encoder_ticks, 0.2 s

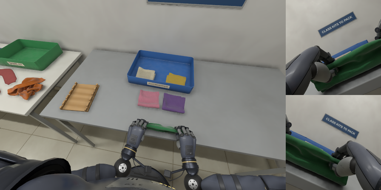R joints 30 47 -109 116 -77 -87 123, 372 -122 52, 79 23 -57, 59 0 81, 0, tips 16 45 122, 21 59 125, 4 56 124, -12 58 121, -28 57 109. L joints -9 31 -62 112 -93 -54 111, 374 41 51, 78 -25 -58, -59 1 -80, 0, tips 16 -43 122, 20 -60 125, 4 -55 124, -13 -57 120, -28 -57 109. Torso joints 786. Base. Head 10 52. Camera 124 13 640, 60 11 -79, 17 -98 0
2384,2581,810,3367,1174,1062,3447,0,16,45,122,21,59,125,4,56,124,-12,58,121,-28,57,109,1944,2400,1347,3327,994,1437,3307,0,16,-43,122,20,-60,125,4,-55,124,-13,-57,120,-28,-57,109,786,0,0,2048,2162,2641

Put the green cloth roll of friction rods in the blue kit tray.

2394,2590,818,3388,1200,1078,3439,0,18,62,114,21,47,120,4,53,123,-12,57,121,-28,57,109,1944,2399,1360,3350,1039,1452,3266,0,18,-61,114,20,-47,120,5,-52,122,-13,-58,120,-28,-56,109,786,0,0,2048,2163,2640
